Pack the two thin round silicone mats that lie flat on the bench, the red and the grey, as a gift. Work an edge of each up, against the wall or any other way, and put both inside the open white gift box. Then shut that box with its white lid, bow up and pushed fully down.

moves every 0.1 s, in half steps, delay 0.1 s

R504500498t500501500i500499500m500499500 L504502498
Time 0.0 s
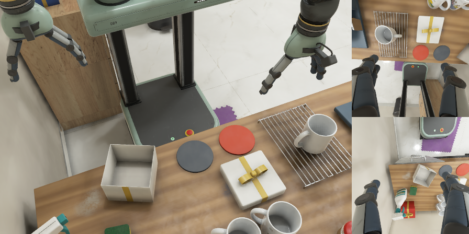C552 R426613375500600500593500536126t500425646i512574647m488574647e430563397 L565635381500600500407500464126t500575645i512426647m488426647e560580404

R512508497500504500500t500512500i500488500m500488500 L511502509500498500500
R524518495500510502500 L523502523500494500500
R544534495500522502500t500511499i500489499m500489499 L541502547500490500500
R563548492500532504500t500507499i500490499m500490499 L556502566500486500500
R577560491500540504500t500506500i500489500m500489500 L565502578500482500500
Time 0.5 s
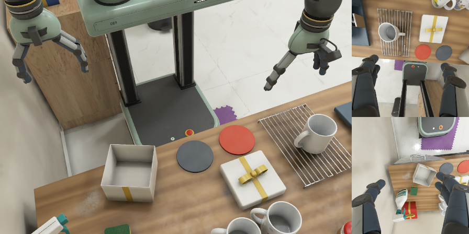C552 R432618374499600500596501527103t500439645i512559647m488559647e436567397 L571635388500600500409500459126t500575645i512426647m488426647e564581410

R585568487500544506500t500506500i500488500m500488500 L571502583500480500500
R587570487500546506500t500506500i500488500m500488500 L573502585500480500500
R589572487500546506500t500507500i500488500m500488500 L573502585502482500500
R589570487500546504500t500508500i500488500m500488500 L571502585502482500500
R589570487500544504500t500509500i500488500m500488500 L571502583502482500500
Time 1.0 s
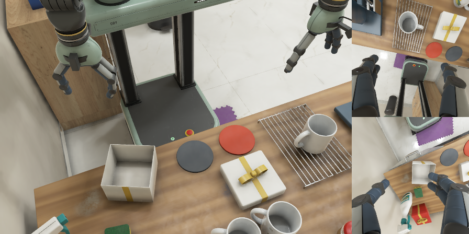C552 R449632372495600501600505494076t500448646i512542647m488542647e452579394 L585635406500600500415500447126t500575645i512426647m488426647e576581427

R589570487500544504500t500509500i500488500m500488500 L562502572500484500500
R589572487500546504500t500509500i500488500m500488500 L549502555500486500500
R589572487502546504500t500509500i500495500m500495500 L532502534
R587572487502546504500t500511500i500495500m500495500 L519502517
R587572487502546504500t500512500i500497500m500497500
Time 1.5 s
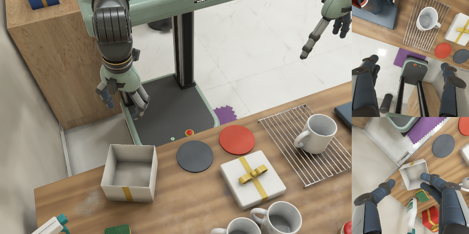C552 R468647369492600504592509462050t500462646i512529647m488529647e468591390 L594635417500600500420500439126t500575645i512426647m488426647e583581437

R587570487502546504500t500505500i500499500m500499500 L504502500
R587570487502546504500t500509498i500491498m500491498
R589570487504546504500t500505500i500499500m500499500
R589572487504546504500t500511497i500493498m500493498
R589572487504546504500t500499501i500502501m500502501
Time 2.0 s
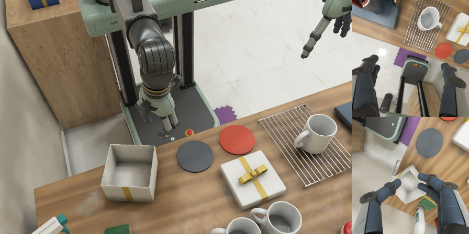C552 R486662367490599509574513434032t500474645i512523646m488523646e484604384 L595635417500600500420500440126t500575645i512426647m488426647e583581437

R587572487504546502500t500499501i500503501m500503501
R587572487504546502500i500504501m500504501
R583570487504544502500
R583566487504542502500
R569556490502536502500
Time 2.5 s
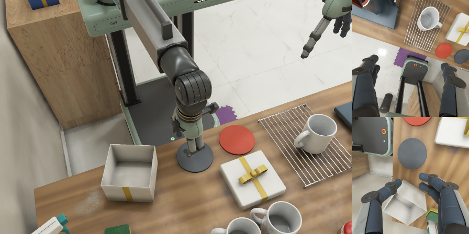C552 R505678364492599515545517412036t500473646i512526647m488526647e499617377 L595635417500600500420500440126t500575645i512426647m488426647e583581437

R551540493502526500500
R530526496500516500500
R516512497
R510506499500504500500
hold
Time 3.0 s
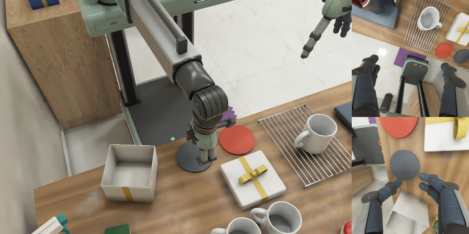C552 R510682363493599516536517408036t500473646i512526647m488526647e504621375 L595635417500600500420500440126t500575645i512426647m488426647e583581437

hold
R502502498
hold
R502502498
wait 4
R504502498 L504502498
L506504498
hold
hold
hold
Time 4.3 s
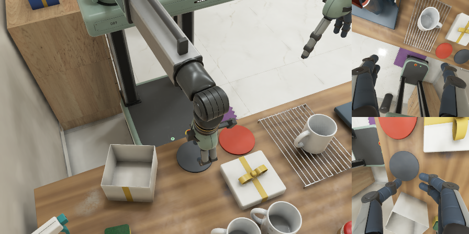C552 R510682363494598516536517408036t500473646i512526647m488526647e505621375 L595635417500600500420500440126t500575645i512426647m488426647e583581437

R502512498500508500500
R500524498500516500500 L502502498
R498538496500526500500
R496548494500534500500
R494554494500538500500
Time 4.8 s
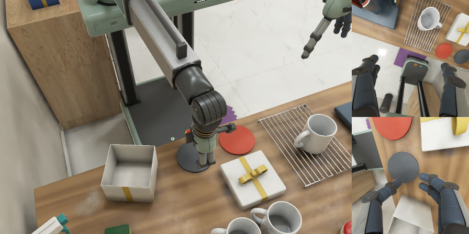C552 R510687363496598517524517405036t500473646i512526647m488526647e503626374 L595635417500600500420500440126t500575645i512426647m488426647e583581437

R494556494500536500500
R496560496500530500500
R498562496500522500500
R500562498
R500556502500506500500
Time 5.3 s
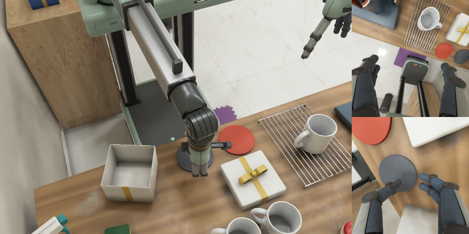C552 R509701362499598518504518402036t500473646i512526647m488526647e500636373 L595635417500600500420500440126t500575645i512426647m488426647e583581437

R501540516
R500522532
R501510550
R500504562
R500502570
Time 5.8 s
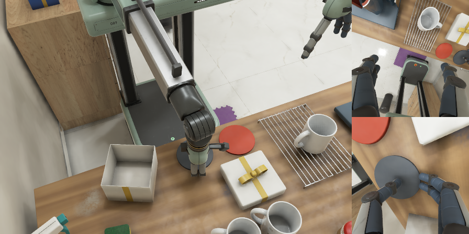C552 R509705369500599517504517402036t500473646i512526647m488526646e500640380 L595635417500600500420500440126t500575645i512426647m488426647e583581437

R500502570
R500502562
R501500550
R502492532494502500500m500499500
R503482520486506499500
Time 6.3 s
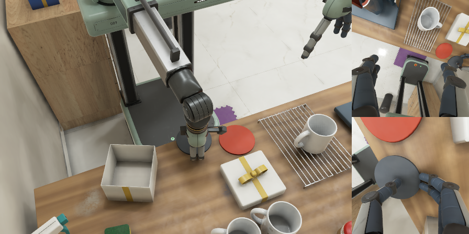C552 R508704381500599516503516401036t500473646i512526647m488526647e499640393 L595635417500600500420500440126t500575645i512426647m488426647e583581437

R505478522474510500500
R506480534466512500500
R509486549458514501500
R510490559456516501500
R512494563454516503500
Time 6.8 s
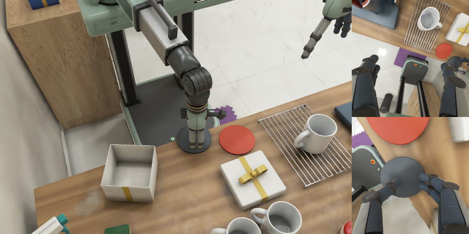C552 R509701389500600492494492400036t500473646i512526647m488526646e498635414 L595635417500600500420500440126t500575645i512426647m488426647e583581437

R512496565454516505500
R514498563454516505500
R512502561454516505500
R511512551453516507500
R508524541455516509500
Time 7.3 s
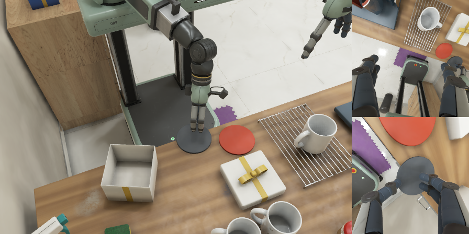C552 R511700401493591459484459410036t500473646i512526647m488526646e500638442 L595635417500600500420500440126t500575645i512426647m488426647e583581437

R507536524459516510500
R505540512463514508500
R500536496474510504500
R497526482482506503500
R494516472
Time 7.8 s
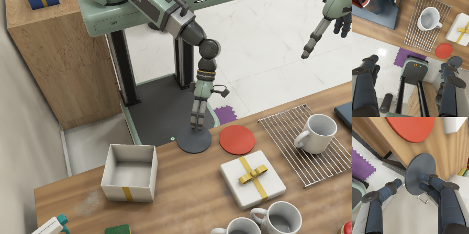C552 R511707402484577439479437425036t500473646i512526647m488526646e504649453 L595635417500600500420500440126t500575645i512426647m488426647e583581437

R494508470
R495504478
hold
hold
hold
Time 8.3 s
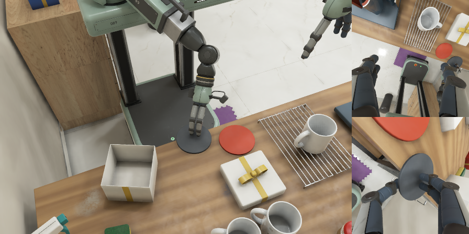C552 R510708399483577438479436426036t500473646i512526647m488526646e504651450 L595635417500600500420500440126t500575645i512426647m488426647e583581437

R498502494t500506500i500495500m500495500
R497504490
R497502490t500506500i500495500m500495500
R498496494t500506500i500495500m500495500
R500488496t500506500i500495500m500495500
R500478496t500506500i500495500m500495500
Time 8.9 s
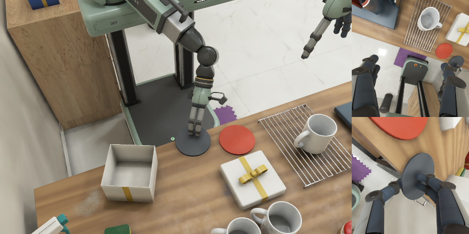C552 R509707397483577438479436426021t500481646i512519647m488519647e503650449 L595635417500600500420500440126t500575645i512426647m488426647e583581437

R500466494t500500499i500495500m500495500
R501458490i500495500m500495500
R499454486i500495500m500495500
R497456482t500499500i500495500m500495500
R497460480i500495500m500495500
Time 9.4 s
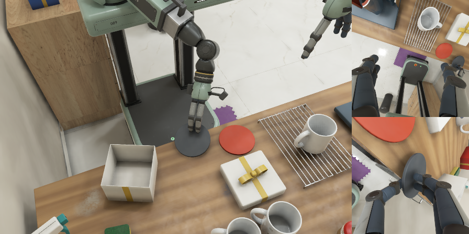C552 R508698395483577439479436426014t500481645i512512647m488512647e503643448 L595635417500600500420500440126t500575645i512426647m488426647e583581437

R497466480i500494500m500495500
R497472480i500494500m500495500
R497478482i500494500m500494500
R499484484t500504499i500497499m500497499
R499484486t500511497i500494497m500494497
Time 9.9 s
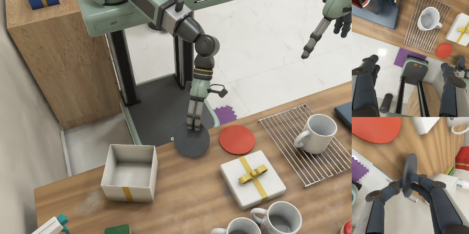C552 R507692391483577439479436426006t500482645i512505647m488505646e502639445 L595635417500600500420500440126t500575645i512426647m488426647e583581437

R499474486t500516494i500490495m500490495
R495460486502500500500t500515494i500490495m500490495
R487434481506498500500t500513495i500490495m500490495
R478412475508496498500
R470396470508496498500t500511496i500489495m500489495
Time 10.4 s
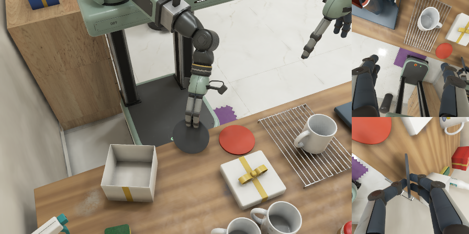C552 R505682388484579440480438424001t500487644i512504646m488504646e499630442 L595635417500600500420500440126t500575645i512426647m488426647e583581437

R464390468508496498500
R458390463510494499500
R449396457512492497500
R435412446514492497500
R424430437518490497500
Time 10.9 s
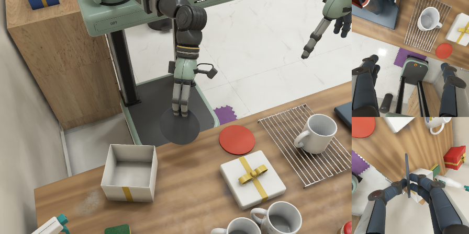C552 R495660380489584447482445418001t500486644i512504646m488504646e489610433 L595635417500600500420500440126t500575645i512426647m488426647e583581437

R414454429520490497500
R409474422522488497500
R405492420522488497500
R403500420522486497500
R407504422522488497500
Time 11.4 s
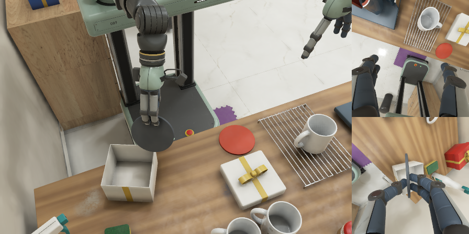C552 R476654365495592460488460409001t500486644i512504646m488504646e472602412 L595635417500600500420500440126t500575645i512426647m488426647e583581437

R414506429520488497500
R435506446516492499500
R456504463510494501500
R477502479
R489502487
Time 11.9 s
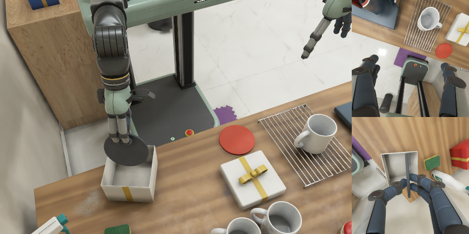C552 R462655354498595470493470405001t500486644i512504646m488504646e460600396 L595635417500600500420500440126t500575645i512426647m488426647e583581437

R496502494502500500500
hold
hold
hold
R501514490498498502500
R499530482494498502500
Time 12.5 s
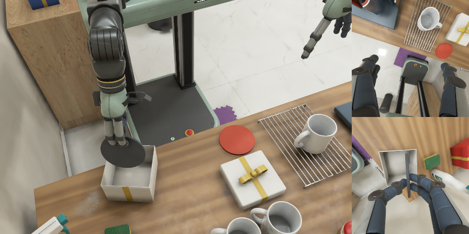C552 R461655354498596471493471405001t500486644i512504646m488504646e459600395 L595635417500600500420500440126t500575645i512426647m488426647e583581437

R497552476
R499566476
R499576478
R501578478
R501578478
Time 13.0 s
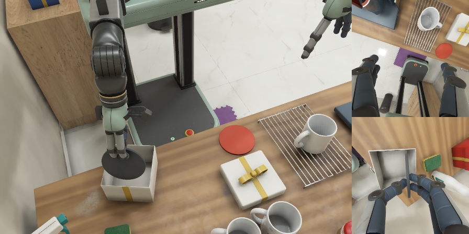C552 R460669349498595468494468405001t500486644i512504646m488504646e459612392 L595635417500600500420500440126t500575645i512426647m488426647e583581437

R501576480
R501566482
R501550486
R502530492
hold
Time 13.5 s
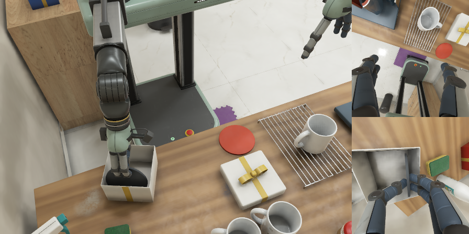C552 R460681345498595468494468405001t500486645i512504646m488504646e459622389 L595635417500600500420500440126t500575645i512426647m488426647e583581437

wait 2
R502502498t500509497i500492496m500492496
Rt500503499i500497499m500497499
R502504500t500499500i500501500m500501500
R502506502t500497500i500503500m500503500
R504508508504500500500t500495500i500505500m500505500
R503508512508500500500t500483500i500522500m500522500
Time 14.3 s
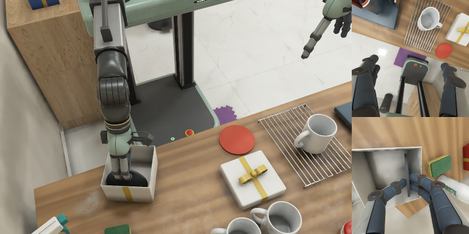C552 R460682346498595469494469405007t500483645i512506646m488506646e459623389 L595635417500600500420500440126t500575645i512426647m488426647e583581437

R505506516512498499500t500485500i500520500
R505506518514498499500t500490500i500516500m500516500
R503506520516500499500
R503508520516500499500
R503508520516500499500
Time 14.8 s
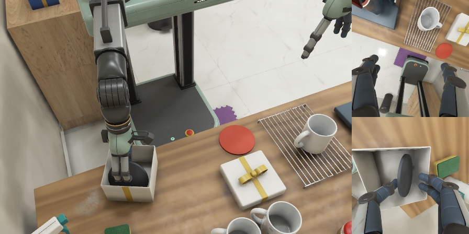C552 R460684350499597477495477403040t500469645i512526646m488526646e459623388 L595635417500600500420500440126t500575645i512426647m488426647e583581437

R503508518516500501500
R503508514516500501500
R503508510516500499500
R504508506516500499500
R504508502516500499500
